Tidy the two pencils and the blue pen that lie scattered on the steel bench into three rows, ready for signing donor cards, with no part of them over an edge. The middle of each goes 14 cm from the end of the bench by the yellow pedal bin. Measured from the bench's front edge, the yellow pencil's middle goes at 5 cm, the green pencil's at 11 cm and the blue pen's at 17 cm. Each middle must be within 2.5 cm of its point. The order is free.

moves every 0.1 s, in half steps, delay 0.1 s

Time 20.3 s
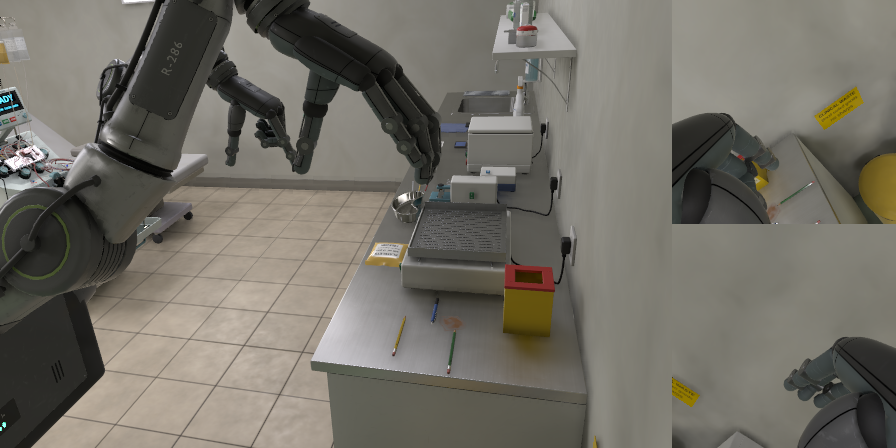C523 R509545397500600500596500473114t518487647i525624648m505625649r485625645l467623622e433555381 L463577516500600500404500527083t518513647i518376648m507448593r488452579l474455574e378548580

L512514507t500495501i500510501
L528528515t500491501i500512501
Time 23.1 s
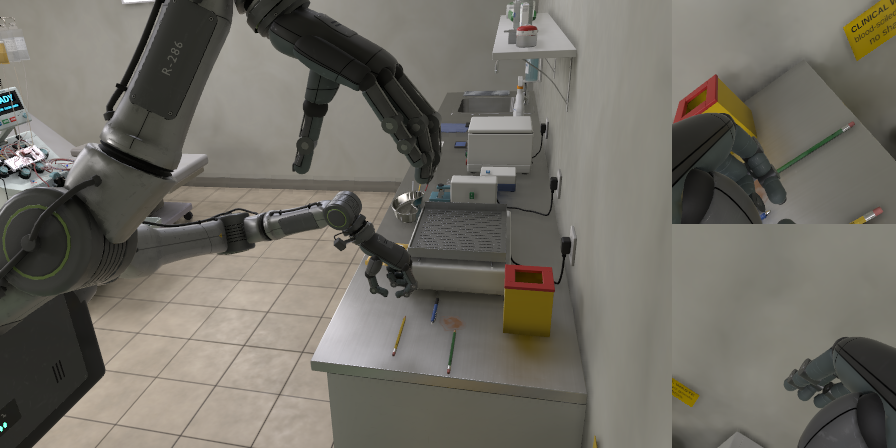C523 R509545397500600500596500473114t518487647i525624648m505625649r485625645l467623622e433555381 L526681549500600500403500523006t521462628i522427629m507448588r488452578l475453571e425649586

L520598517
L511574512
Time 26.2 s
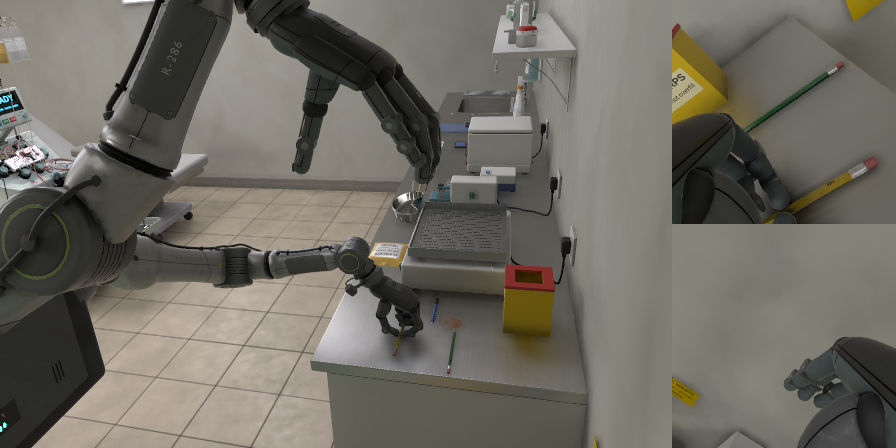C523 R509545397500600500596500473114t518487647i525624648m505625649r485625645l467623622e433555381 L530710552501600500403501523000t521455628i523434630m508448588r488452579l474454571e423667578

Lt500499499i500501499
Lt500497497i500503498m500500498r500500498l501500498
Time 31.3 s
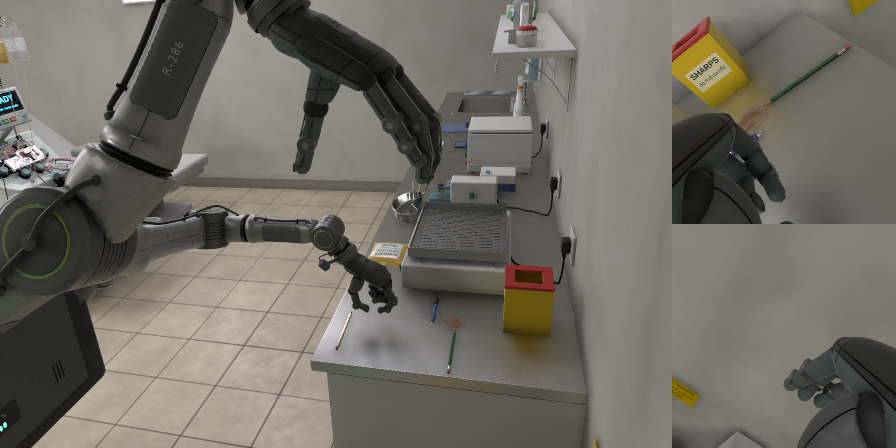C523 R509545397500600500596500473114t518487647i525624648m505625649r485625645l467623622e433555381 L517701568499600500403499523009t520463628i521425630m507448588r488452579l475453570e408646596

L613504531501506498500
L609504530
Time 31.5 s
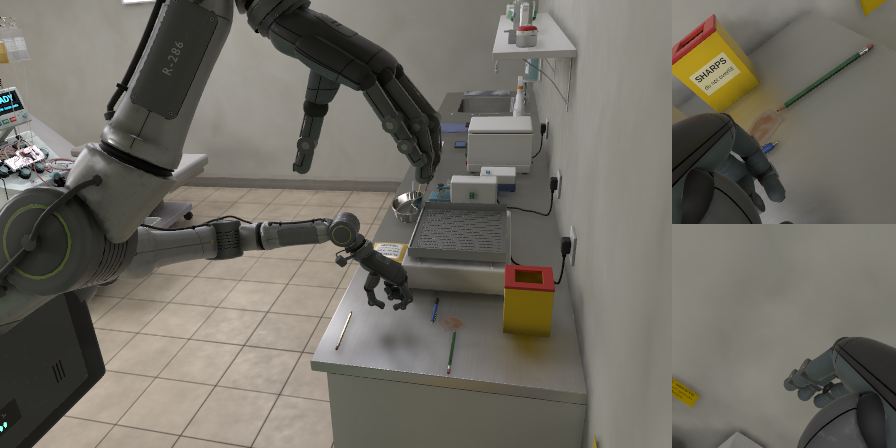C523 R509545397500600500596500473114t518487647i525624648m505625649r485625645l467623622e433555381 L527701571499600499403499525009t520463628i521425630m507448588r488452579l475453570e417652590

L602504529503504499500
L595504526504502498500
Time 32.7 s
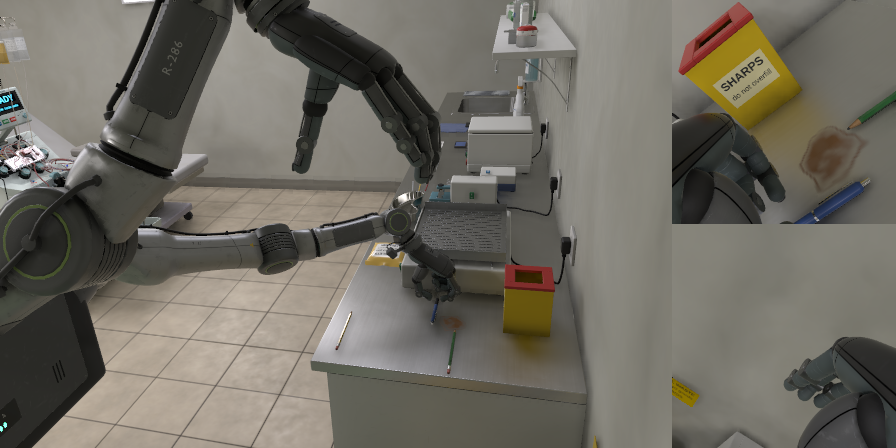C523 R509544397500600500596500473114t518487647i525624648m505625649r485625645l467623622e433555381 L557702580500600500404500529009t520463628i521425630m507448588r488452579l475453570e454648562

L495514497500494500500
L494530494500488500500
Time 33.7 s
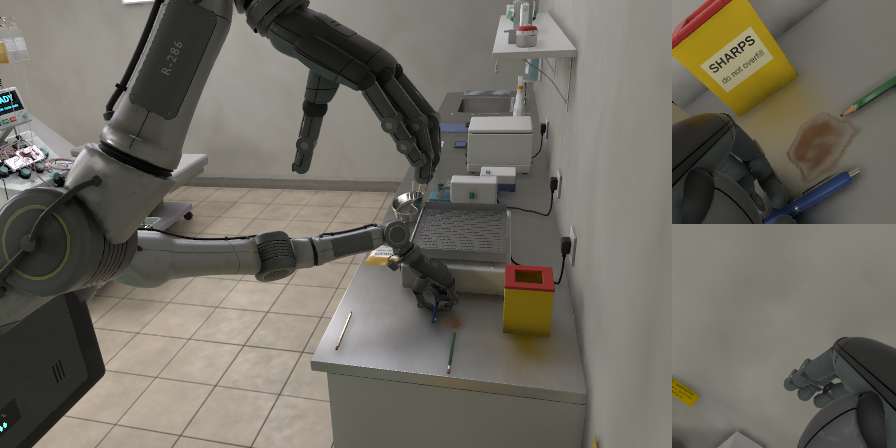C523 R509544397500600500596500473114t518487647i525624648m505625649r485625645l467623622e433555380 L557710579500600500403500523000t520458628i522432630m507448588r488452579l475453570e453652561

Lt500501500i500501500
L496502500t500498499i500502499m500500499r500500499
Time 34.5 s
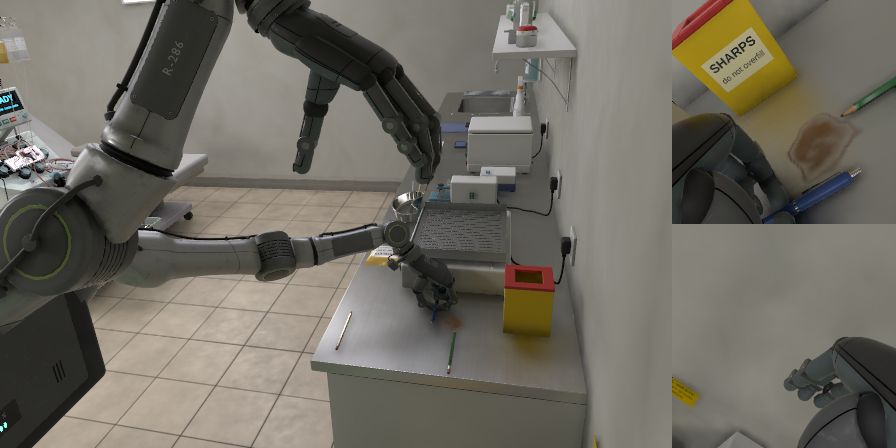C523 R509545397500600500596500473114t518487647i525624648m505625649r485625645l467623622e433555381 L557709579500600500403500523000t521456627i522435629m508448582r489452574l475453566e453652561

L497462498501500498500m500500496r500499497l500500497
L497464498r500499497l500499497
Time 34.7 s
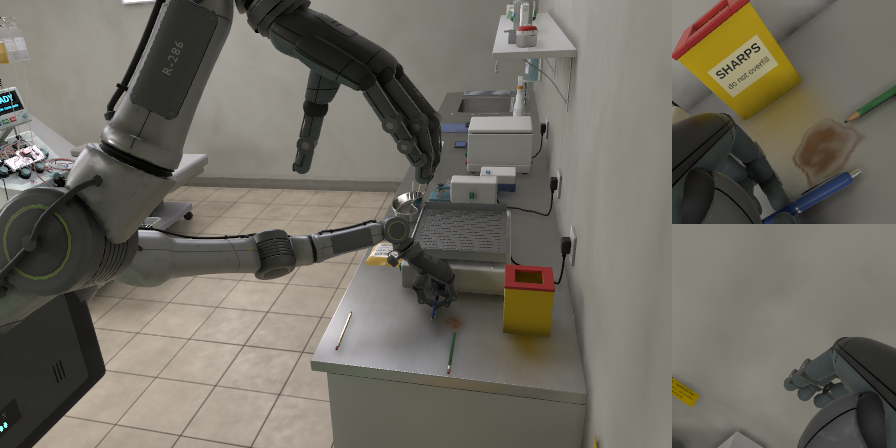C523 R509545397500600500596500473114t518487647i525624648m505625649r485625645l467623622e433555381 L557706579500600500403500523000t521456627i522435629m508448579r489452572l475452564e452652562

L497474498m500500497r500499497
hold
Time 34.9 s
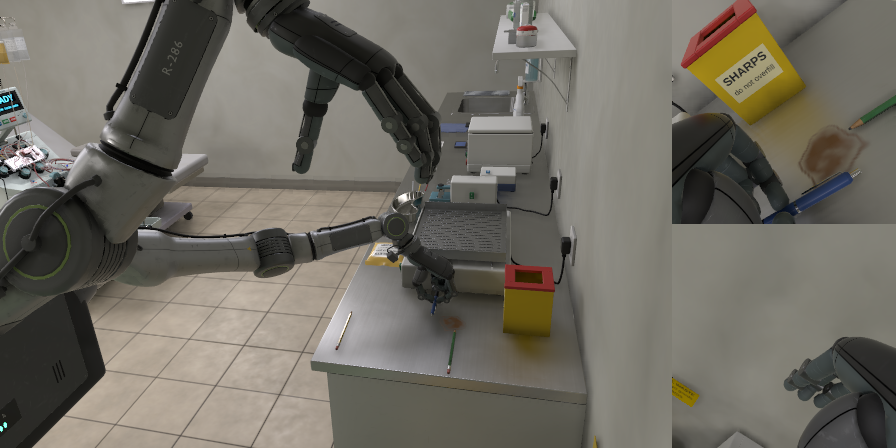C523 R509544397500600500596500473114t518487647i525624648m505625649r485625645l467623622e433555380 L557703579500600500403500523000t521456627i522435629m508448577r489452570l475452562e452651563

Lm500499498r499499498l500499499
hold
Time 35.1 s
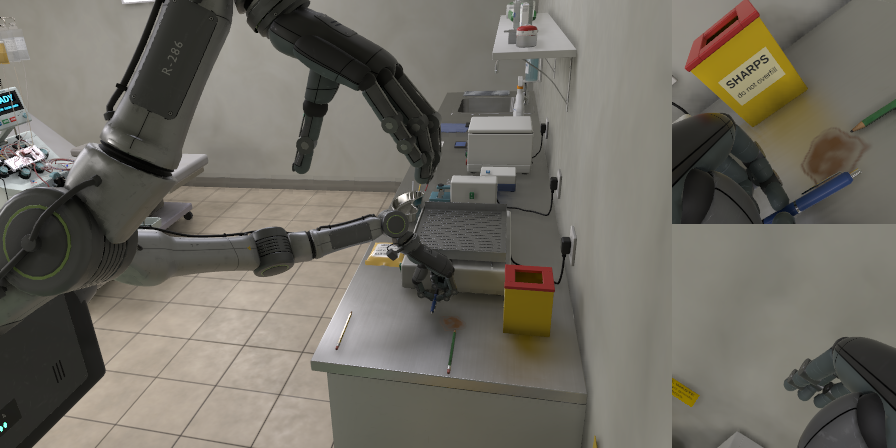C523 R509545397500600500596500473114t518487647i525624648m505625649r485625645l467623622e433555380 L557702579500600500403500523000t521456627i522435629m508448576r489451568l475451562e451650564

hold
L484490488r500498499
L470482476
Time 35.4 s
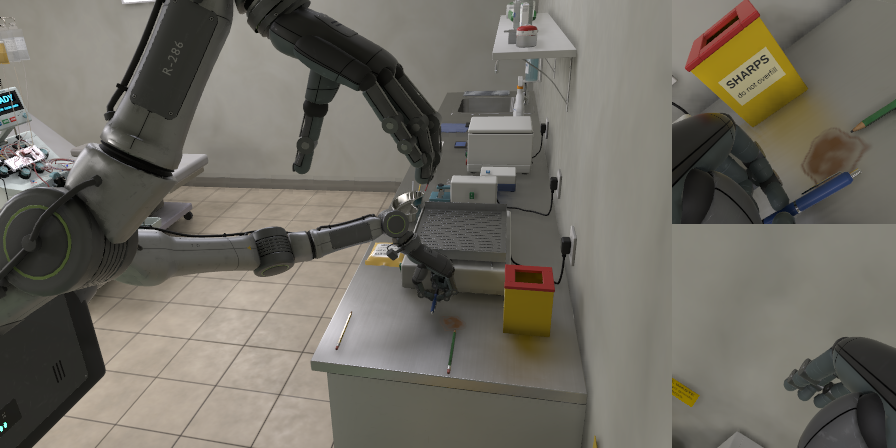C523 R509545397500600500596500473114t518487647i525624648m505625649r485625645l467623622e433555380 L557702579500600500403500523000t521456627i522435629m508447575r488451567l474450561e452650564

L451476465
L439474455
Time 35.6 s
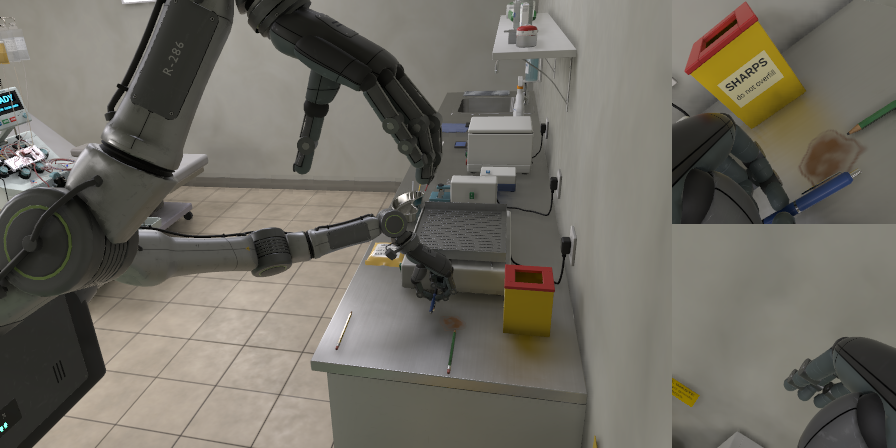C523 R509545397500600500596500473114t518487647i525624648m505625649r485625645l467623622e433555380 L555701578500600500403500523000t521456627i522435629m508447575r488449567l474450561e449652566

L428478445
L417484436
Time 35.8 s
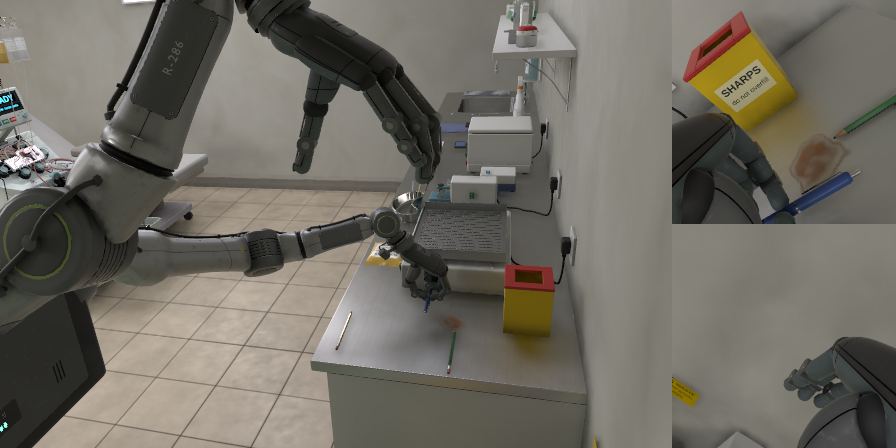C523 R509545397500600500596500473114t518487647i525624648m505625649r485625645l467623622e433555381 L550698574500600501403500523000t521456627i522435629m508447575r488449567l474450561e442654571

L406494427
L398504422
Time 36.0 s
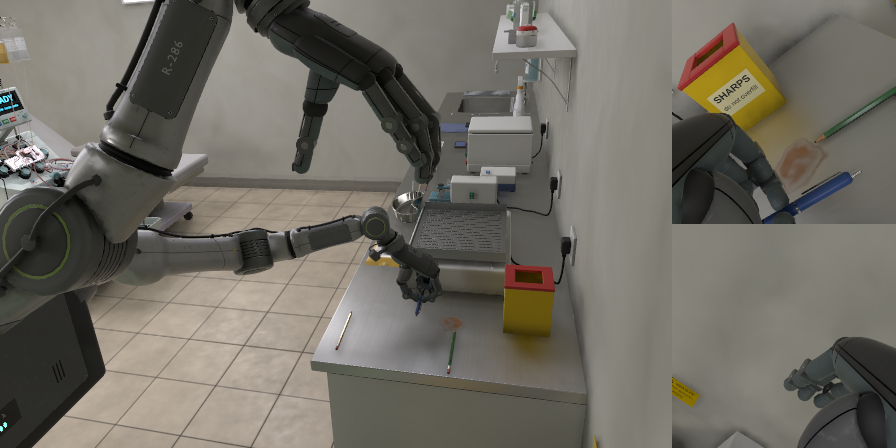C523 R509545397500600500596500473114t518487647i525624648m505625649r485625645l467623622e433555380 L544697569501600501403500523000t521456627i522435629m508447575r488449567l474450561e435656576

L399518420
L419540437
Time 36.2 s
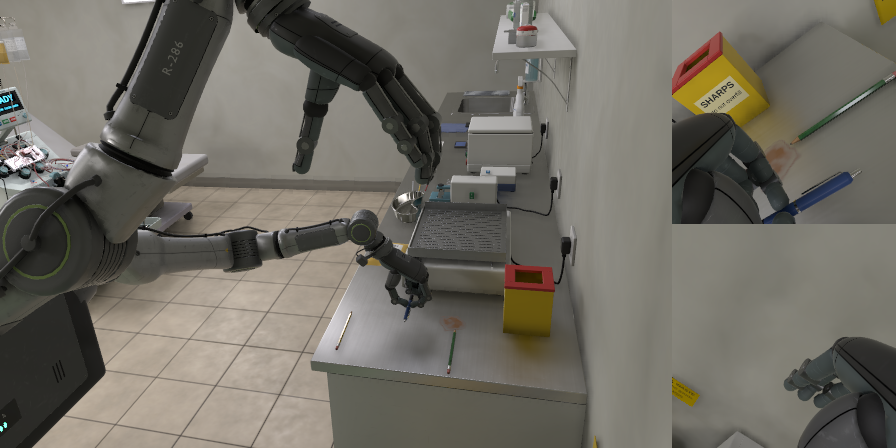C523 R509545397500600500596500473114t518487647i525624648m505625649r485625645l467623622e433555380 L536697563501600501403501523000t521456627i522435629m508447575r488449567l474450561e428657581

L445560456
L472562478496500502500
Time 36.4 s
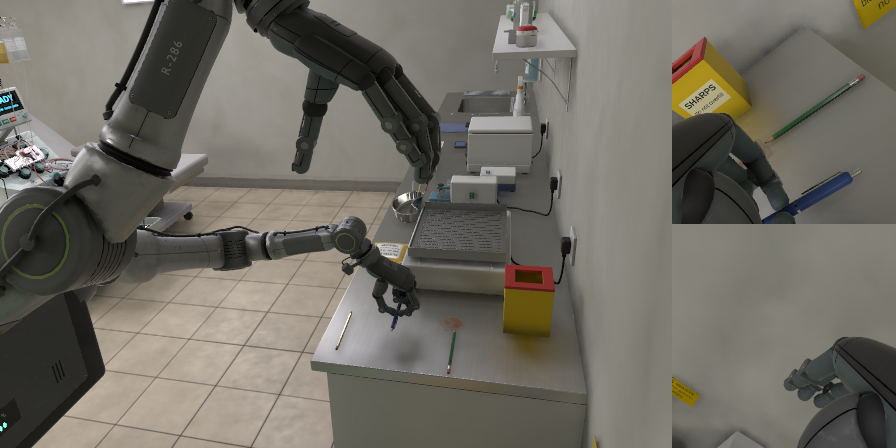C523 R509544397500600500596500473114t518487647i525624648m505625649r485625645l467623622e433555381 L528699556501600501403501523000t521456627i522435629m508447575r488449567l474450561e421658585

L487552490t500495498i501505497
L495532497t500498499i500502499
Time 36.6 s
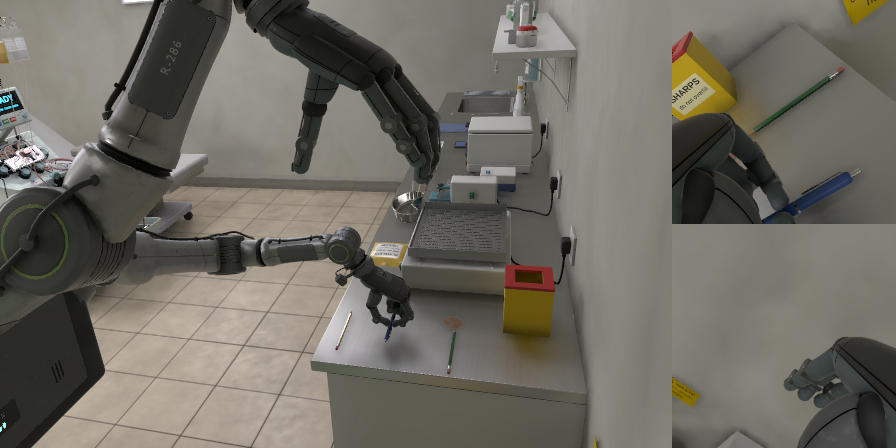C523 R509545397500600500596500473114t518487647i525624648m505625649r485625645l467623622e433555381 L525705554500600501403500523000t521456627i522435629m508447575r488449567l474450561e418662584

L497516498t500501500i500499500
L497506498
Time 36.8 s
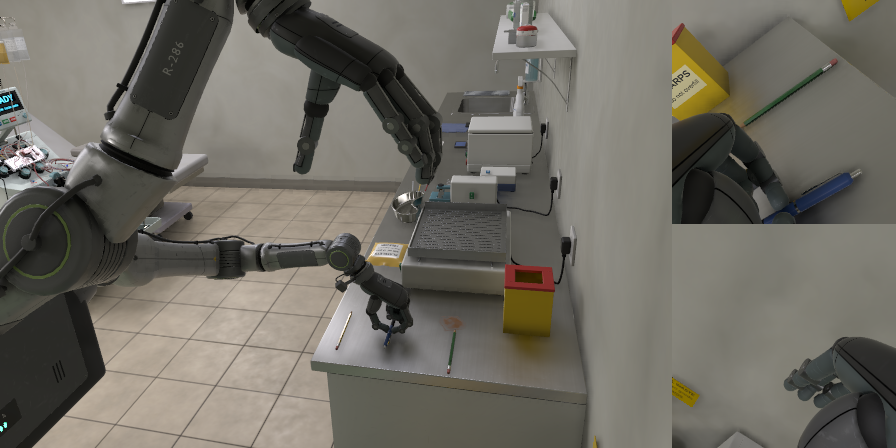C523 R509545397500600500596500473114t518487647i525624648m505625649r485625645l467623622e433555381 L524708554500600500403500523000t521456627i522434629m508447575r488449567l474450561e418664583

Lt500501500i500499500
Lt500501500
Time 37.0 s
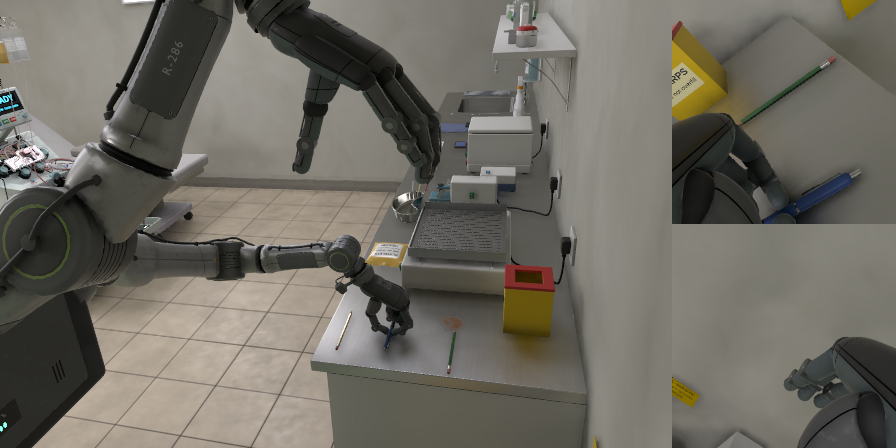C523 R509545397500600500596500473114t518487647i525624648m505625649r485625645l467623622e433555381 L524709554500600500403500523000t521457627i522433630m508447575r488449567l474450561e418664583

Lt500503500i499497500
Lt500506500i499493499m500501504r500501502l500502502
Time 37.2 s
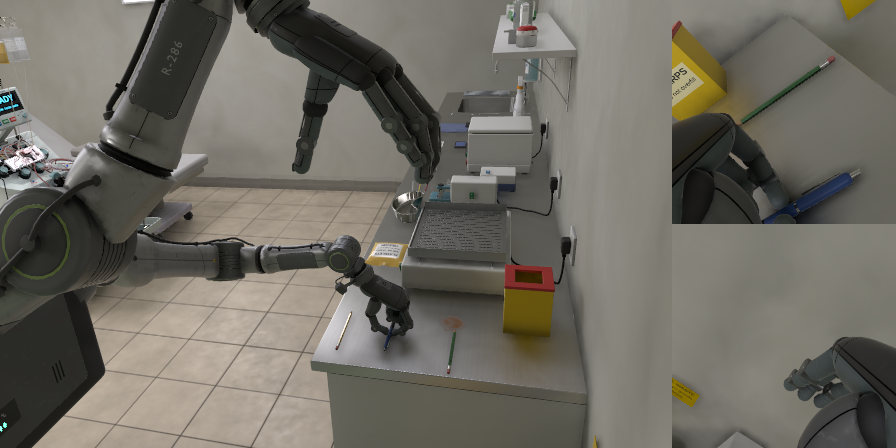C523 R509545397500600500596500473114t518487647i525624648m505625649r485625645l467623622e433555381 L524709553500600500403500523000t520458627i522433630m508447575r488449567l474450561e418665583

Li499493500m500502508r500504504l501503504
Lt500502500m500502509r500502507l501502507
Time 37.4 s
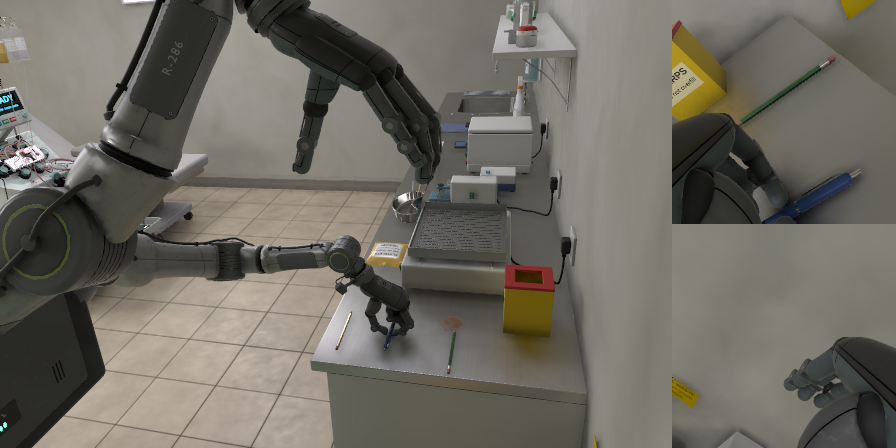C523 R509545397500600500596500473114t518487647i525624648m505625649r485625645l467623622e433555381 L524709553500600500403500523004t520460627i522430629m508447576r488449567l474451561e418665583

L498496499t500499501i500500501m500500507r500501505
L498484499i500501500m500500503r500500503l500501503
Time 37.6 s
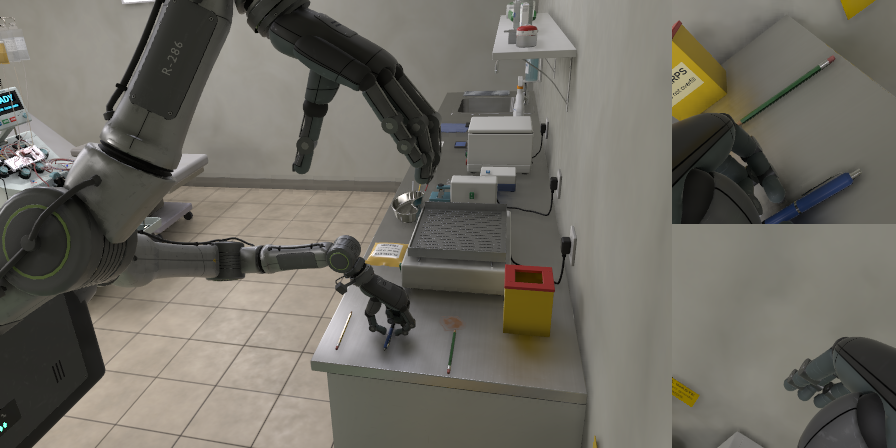C523 R509545397500600500596500473114t518487647i525624648m505625649r485625645l467623622e433555381 L524709553500600500403500523008t520463627i521426629m508449582r488452571l475453565e418665583

L502470497m500500503r500500502l500500502
L524458484m500500503r500500502l500500502
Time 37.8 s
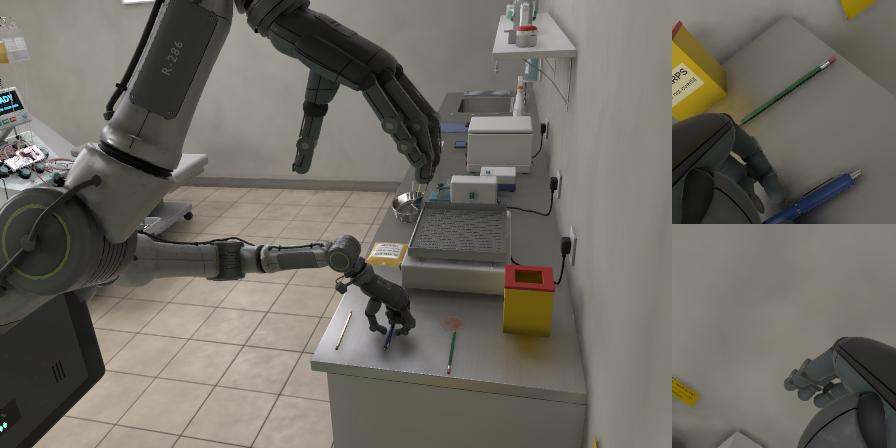C523 R509545397500600500596500473114t518487647i525624648m505625649r485625645l467623622e433555381 L524709554500600500403500523007t520462628i521426630m508449585r488452574l475453568e418664583

L548454469r500500502
L572466453r500500503l501500502
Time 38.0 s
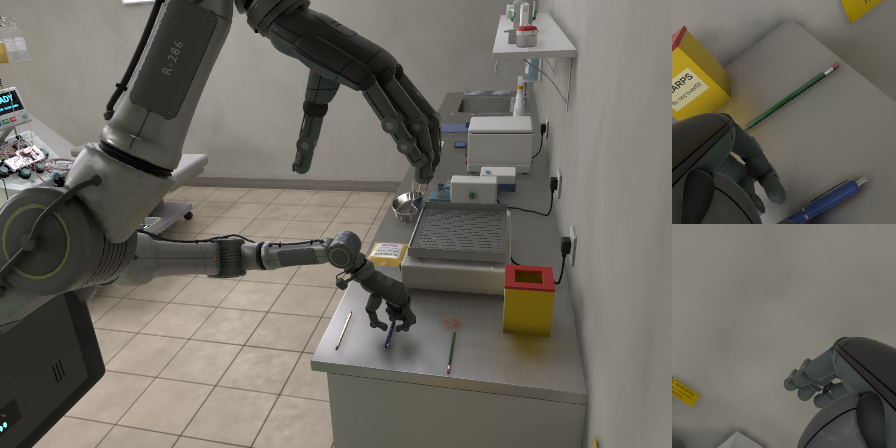C523 R509545397500600500596500473114t518487647i525624648m505625649r485625645l467623622e433555381 L525705553500600500403500523006t520462628i521426630m508449587r488452575l474453569e419663583

L589480445
L597494440
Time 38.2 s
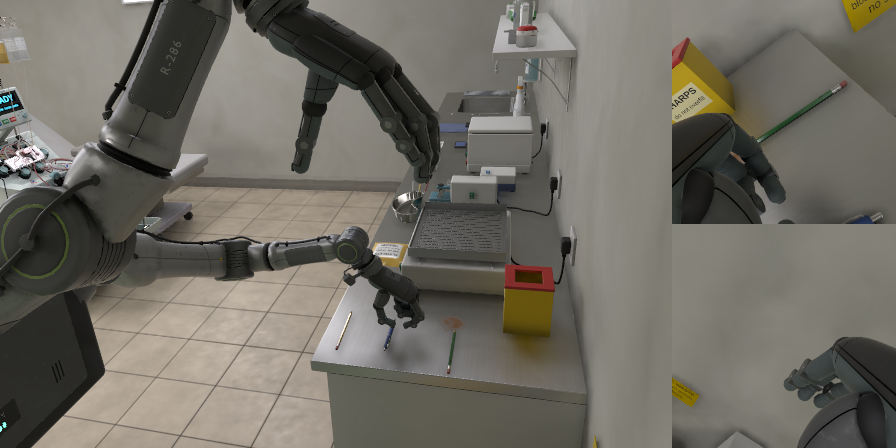C523 R509544397500600500596500473114t518487647i525624648m505625649r485625645l467623622e433555381 L531701550500600499403500523006t520462628i521426630m508449588r488452577l475453570e426664579

L598500438
L592504440
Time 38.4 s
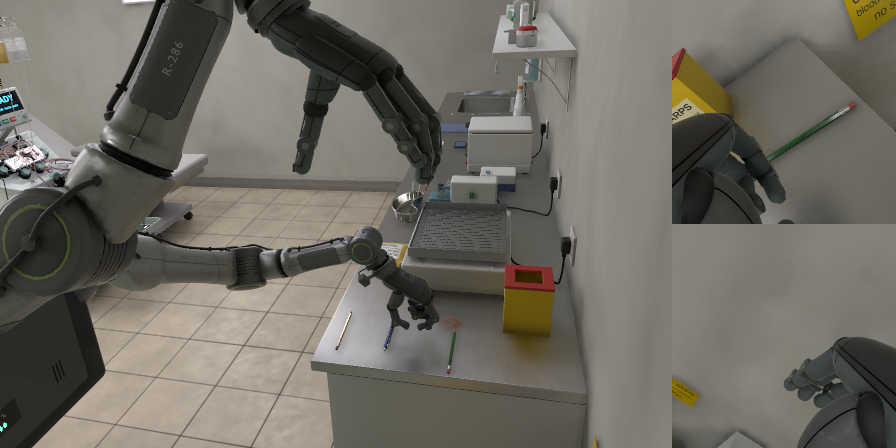C523 R509545397500600500596500473114t518487647i525624648m505625649r485625645l467623622e433555381 L540701545499600499403500523006t520462628i521426630m508449588r488452578l475453571e435666570

L584504444
L568504455
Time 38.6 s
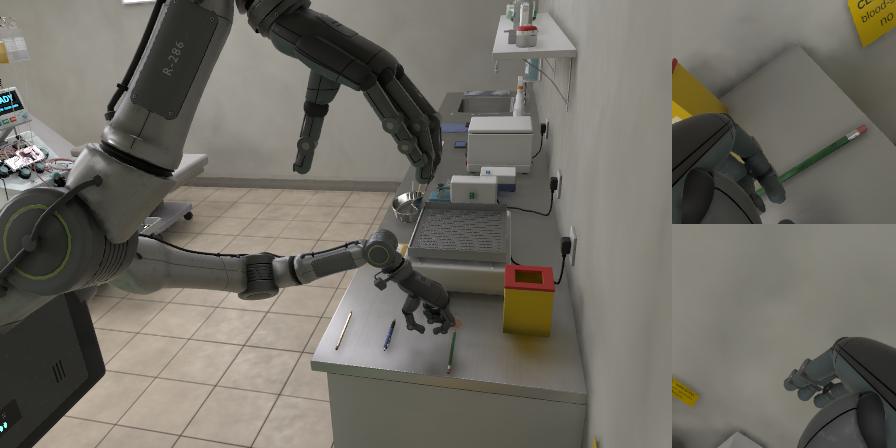C523 R509545397500600500596500473114t518487647i525624648m505625649r485625645l467623622e433555381 L549701540499600499403499523006t520462628i521426630m508449588r488452578l475453571e443668562

L549502467502498497500
L527502484
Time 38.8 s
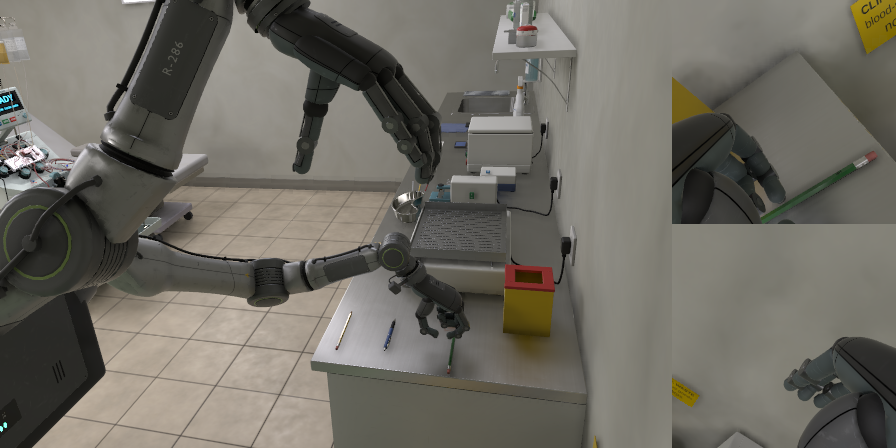C523 R509545397500600500596500473114t518487647i525624648m505625649r485625645l467623622e433555381 L555701535499600499403499523006t520462628i521426630m508449588r488452578l475453571e450667554

hold
hold
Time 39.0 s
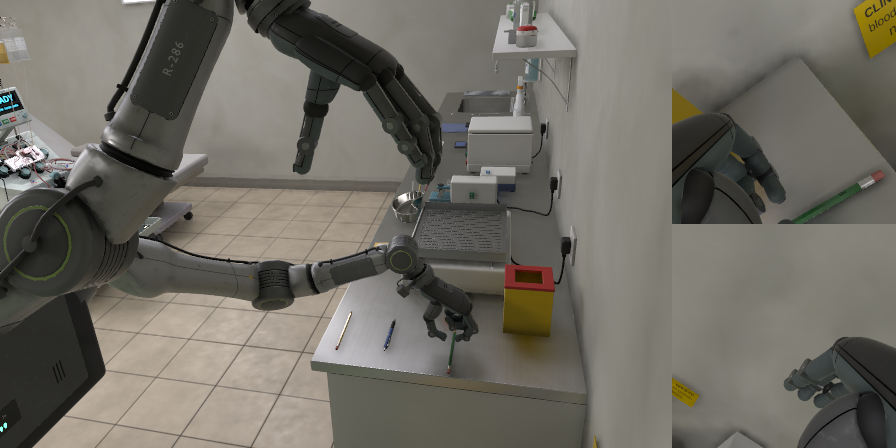C523 R509545397500600500596500473114t518487647i525624648m505625649r485625645l467623622e433555381 L559702533500600500402500522006t520462628i521426630m508449588r488452578l475453571e452667551

L497500498
hold
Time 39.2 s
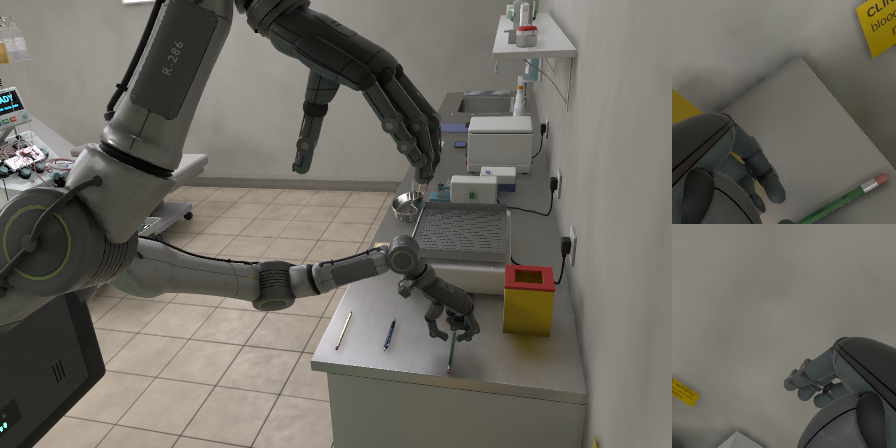C523 R509545397500600500596500473114t518487647i525624648m505625649r485625645l467623622e433555381 L559702533500600500402500522006t520462628i521426630m508449588r488452578l475453571e452667550

hold
hold
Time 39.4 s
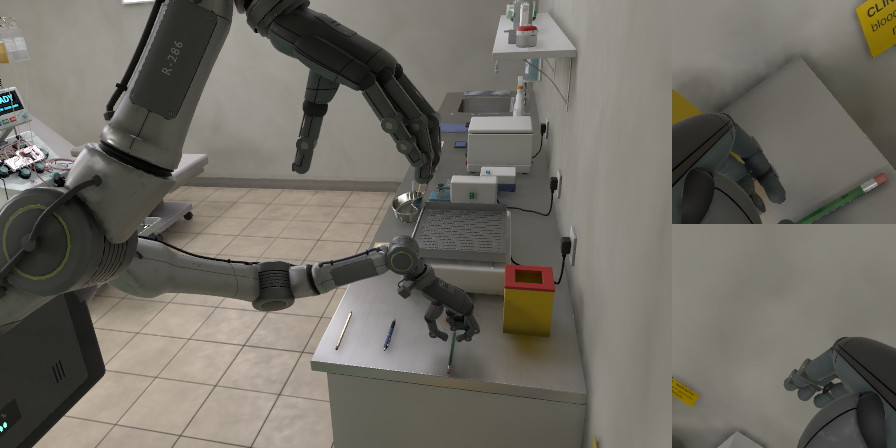C523 R509545397500600500596500473114t518487647i525624648m505625649r485625645l467623622e433555381 L559702533500600500402500522006t520462628i521426630m508449588r488452578l475453571e452667550

L498516499502502501500
L501532498
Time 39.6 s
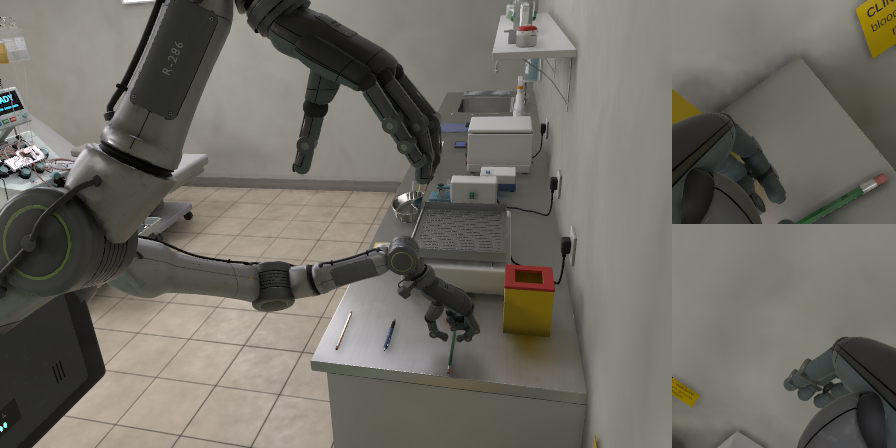C523 R509545397500600500596500473114t518487647i525624648m505625649r485625645l467623622e433555381 L559702533500600500402500522006t520462628i521426630m508449588r488452578l475453571e452667550

L501542498
L499538497t500499500i500502500
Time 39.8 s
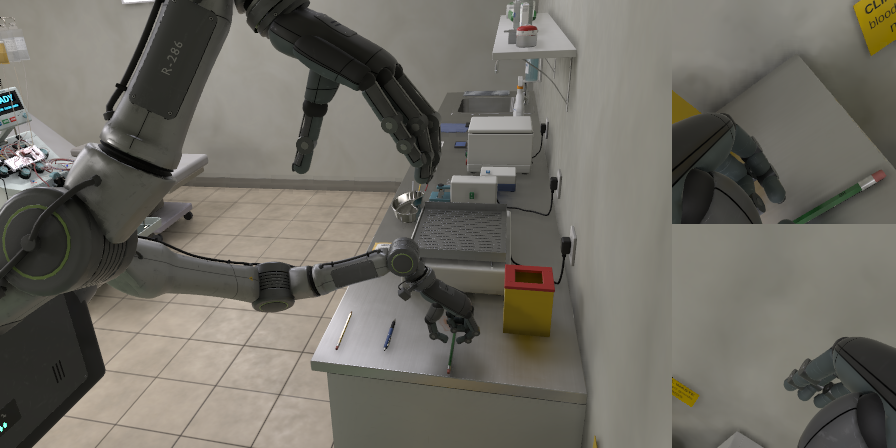C523 R509544397500600500596500473114t518487647i525624648m505625649r485625645l467623622e433555381 L559704533500600500403500523006t520462628i521426630m508449588r488452578l475453571e452668550

L498526499t500496500i500505500
L496516500
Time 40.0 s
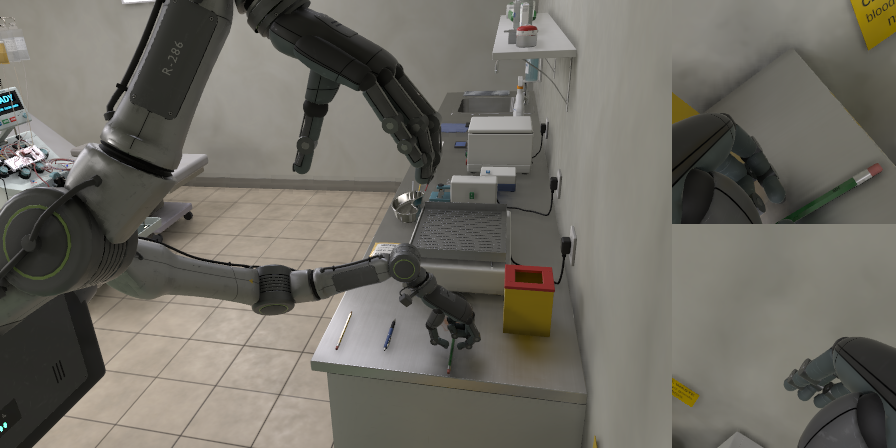C523 R509545397500600500596500473114t518487647i525624648m505625649r485625645l467623622e433555381 L560708533499600500403499523006t520461628i521427630m508449588r488452578l475453571e452669549

Lt500496500i500505500
Lt500497500i500505500
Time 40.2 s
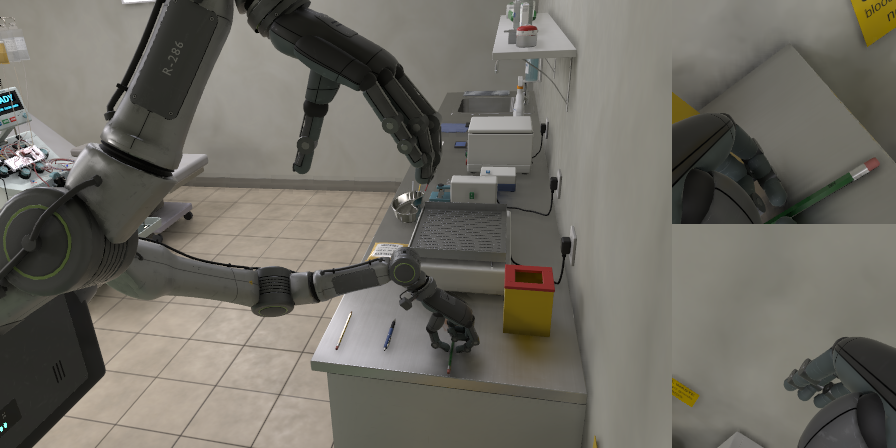C523 R509545397500600500596500473114t518487647i525624648m505625649r485625645l467623622e433555381 L560710533500600500403500523001t520459628i521430630m508449588r488452578l475453571e452670548

Lt500497500
L498502499t500497500i500505501
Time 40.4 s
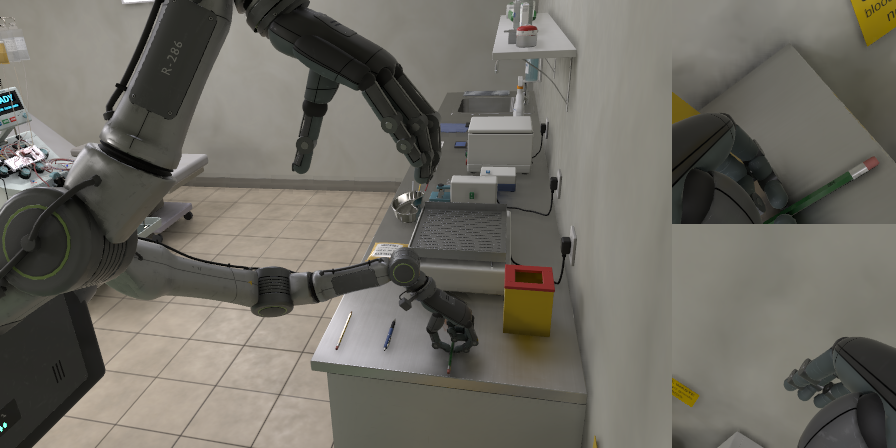C523 R509544397500600500596500473114t518487647i525624648m505625649r485625645l467623622e433555381 L560710533500600500403500523000t520457628i522433629m508449588r488452578l475453571e452670548

Lt500496500
Lt500499499i500501500
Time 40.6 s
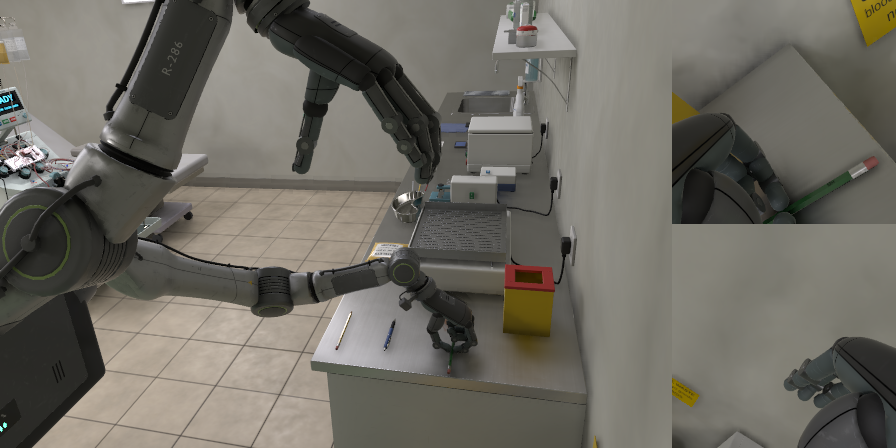C523 R509545397500600500596500473114t518487647i525624648m505625649r485625645l467623622e433555381 L560710533500600500403500523000t520455628i522435630m508449588r488452578l475453571e452670548

Lt501497497i501502497m500499498r500500498l500500498
Lm500500497r500500497l500500497
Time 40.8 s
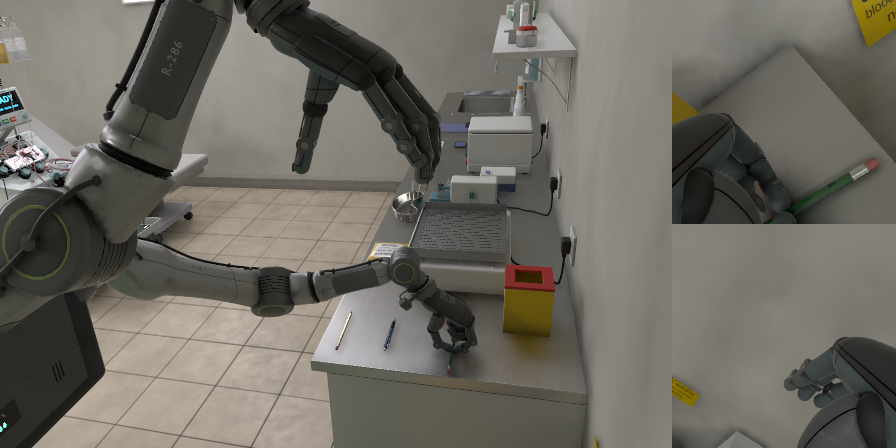C523 R509545397500600500596500473114t518487647i525624648m505625649r485625645l467623622e433555381 L560709533500600500403500523000t520455629i522436630m508449588r488452578l475453571e452670548

L497496498t501495498i501504498m500500496r500500496
L497486498i500505499m500500496r500500497l501500497
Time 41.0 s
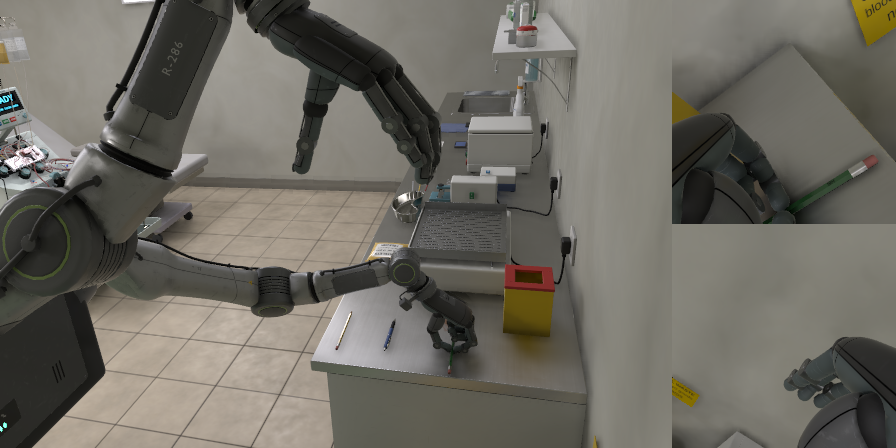C523 R509545397500600500596500473114t518487647i525624648m505625649r485625645l467623622e433555381 L560710533500600500403500523000t521455627i523435629m508448586r488452576l475453569e452670548

L497474498m500500496r500500497l501499497
L498466499t500495498i501506497m500500496r500500497l501499497
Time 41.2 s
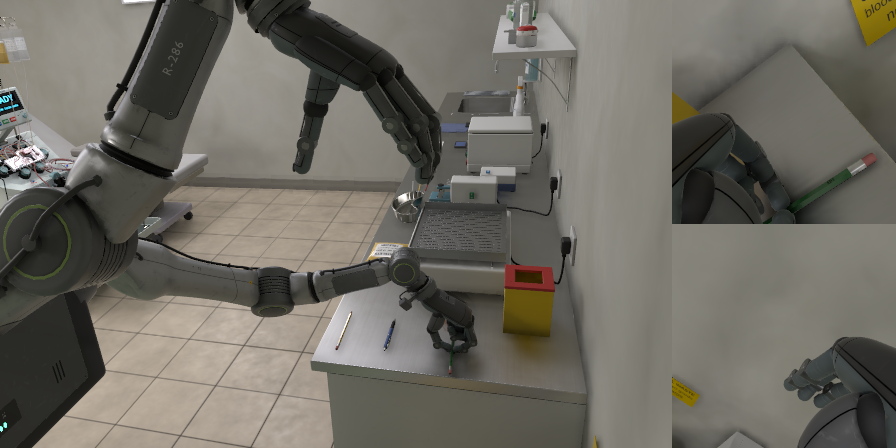C523 R509545397500600500596500473114t518487647i525624648m505625649r485625645l467623622e433555381 L559709533500600500403499523000t521454628i522435630m508448584r489452574l475453568e452670548

L498462499t500494497i501507496m500500496r500499497l500500497
L498464499t501493497m500500496r500499497l500500497
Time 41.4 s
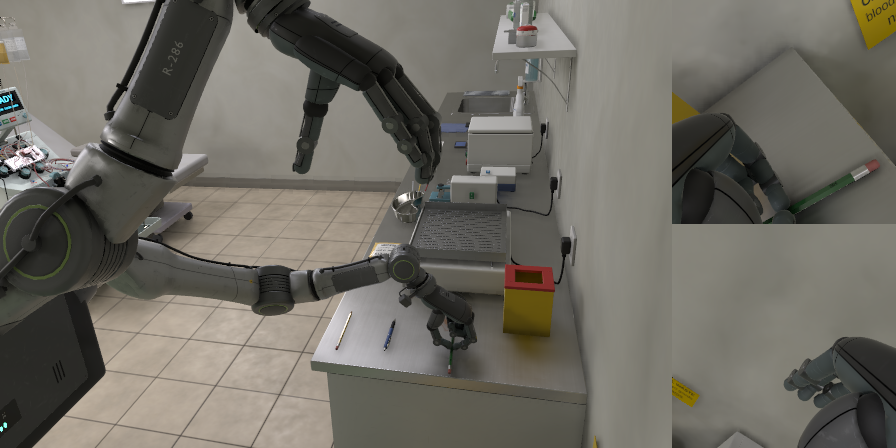C523 R509545397500600500596500473114t518487647i525624648m505625649r485625645l467623622e433555381 L560707533500600501403500523000t521454628i522436630m508448581r489452572l475453566e452669549

L498474499
Lt501492497i502508496m500499497r499499497l500499498
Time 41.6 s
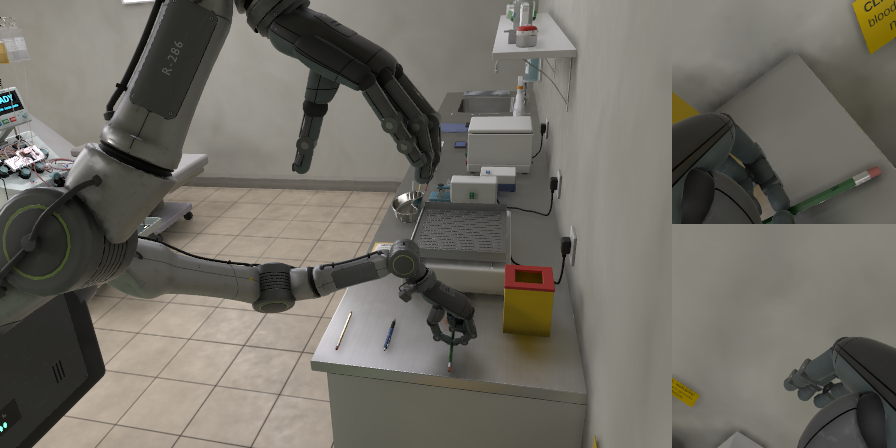C523 R509545397500600500596500473114t518487647i525624648m505625649r485625645l467623622e433555381 L560703533500600501403500523000t521454628i522436630m508448579r489452570l475453564e453667550

hold
hold
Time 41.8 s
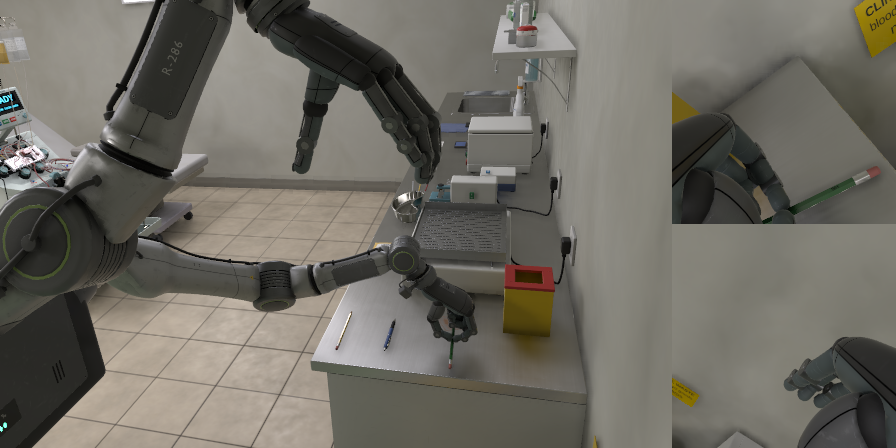C523 R509545397500600500596500473114t518487647i525624648m505625649r485625645l467623622e433555381 L560702533500600501403500523000t521454628i522436630m508448577r489451569l475452563e453667550

Lt501493496m500499499r500498499l500499499
L496498500
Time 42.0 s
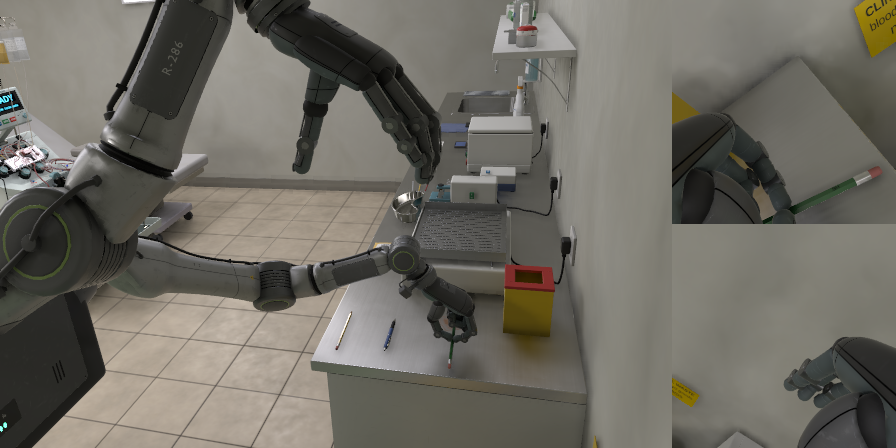C523 R509545397500600500596500473114t518487647i525624648m505625649r485625645l467623622e433555381 L560702533500600501403500523000t521453628i523436630m508447576r488451568l474452562e453667550

L482494505
L468486513
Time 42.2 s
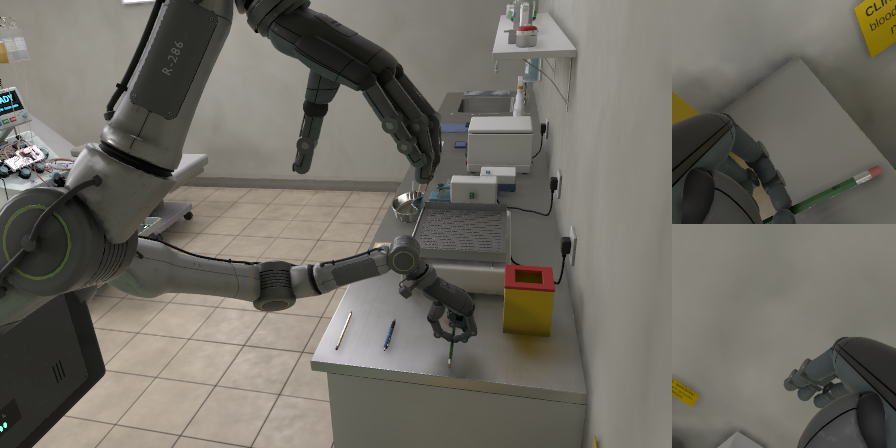C523 R509545397500600500596500473114t518487647i525624648m505625649r485625645l467623622e433555381 L560702533500600501403500523000t521453628i523436630m508446575r488449567l474451561e453667550

L444478526
L424472538498498499500
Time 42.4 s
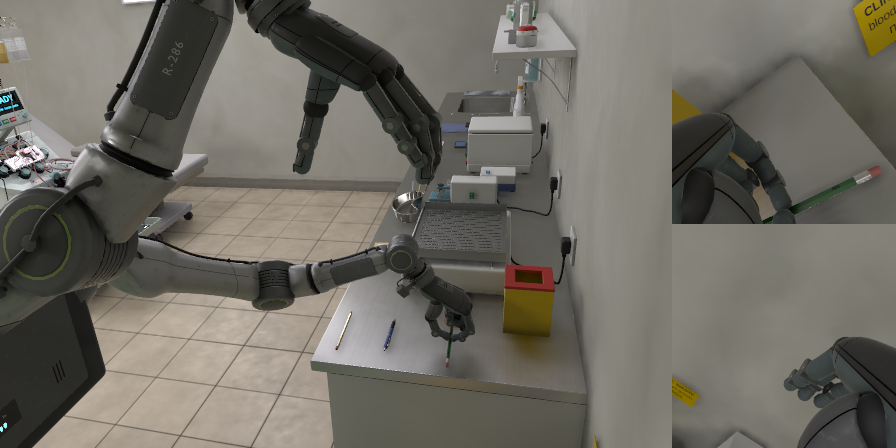C523 R509545397500600500596500473114t518487647i525624648m505625649r485625645l467623622e433555381 L558701534500600501403500523000t521454628i523436630m508446575r488449567l474451561e451667552

L406476545
L395482550
